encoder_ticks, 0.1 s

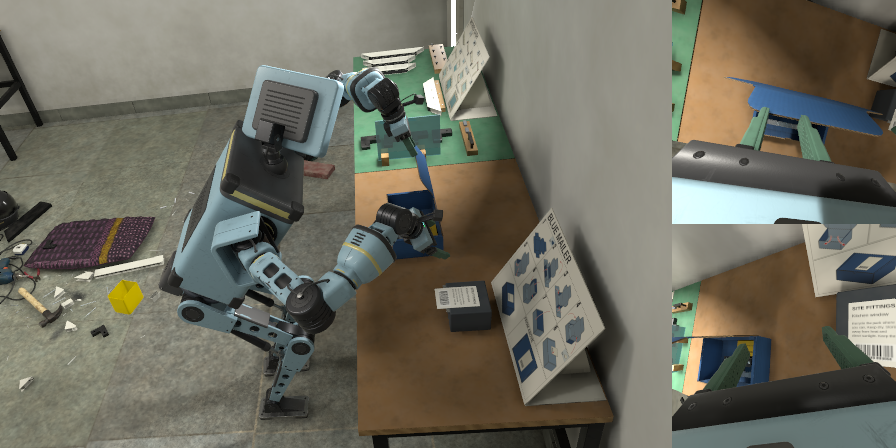R joints 139 63 -81 107 -88 65 -140, 607 -268 192, 57 38 -73, 22 -93 -31, 100. L joints 160 15 -89 77 101 -96 63, 580 49 294, 36 -1 -93, -1 -100 1, 40. Torso joints 234. Base. Camera 435 -1563 1326, -6 78 -63, 99 -2 -12
3625,2767,1126,3264,1045,2784,453,100,3873,2219,1034,2929,3196,955,2763,40,234,0,0,2048

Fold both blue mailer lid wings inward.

3627,2767,1126,3264,1045,2785,454,100,3839,2262,1052,3064,3150,978,2846,40,233,0,0,2048
